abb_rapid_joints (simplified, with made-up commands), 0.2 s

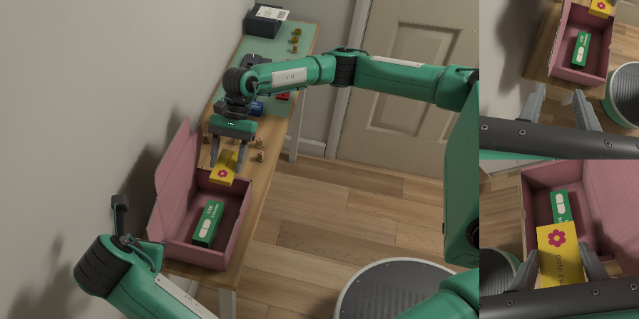R joints 74 24 -64 84 -84 74 -34, 658 15 122, 0 64 -77, 100 -1 -1, 55. L joints 78 45 -50 67 -74 96 -60, 715 329 205, 7 -64 -76, -99 -11 0, 40. Torso joints 495. Base. Camera 412 739 975, 19 -65 -74, -96 -28 0
T_ROB_R: MoveAbsJ [74.0,24.0,-63.8,84.3,-84.4,74.2,-34.4], v10, fine, tool0;
T_ROB_R: g_MoveTo 54.8;
T_ROB_L: MoveAbsJ [77.7,45.3,-50.4,66.5,-74.4,96.0,-60.0], v10, fine, tool0;
T_ROB_L: g_MoveTo 40.0;
Set_torso [494.8];
Set_base [0.0,0.0,0.0];

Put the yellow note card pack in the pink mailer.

T_ROB_R: MoveAbsJ [75.2,17.6,-65.3,80.1,-86.3,72.7,-33.2], v300, fine, tool0;
T_ROB_R: g_MoveTo 51.2;
